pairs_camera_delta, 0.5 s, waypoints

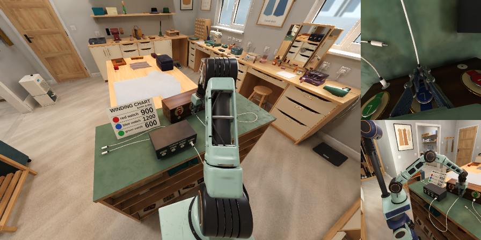R 109 -61 930, -11 57 81, -85 37 -38, 11. Camera 1558, 0 -72 -70

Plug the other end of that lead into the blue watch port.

position x=-6 y=-7 z=+7 rotation rx=+0.1 ry=+0.3 rz=-0.3 grip=-11
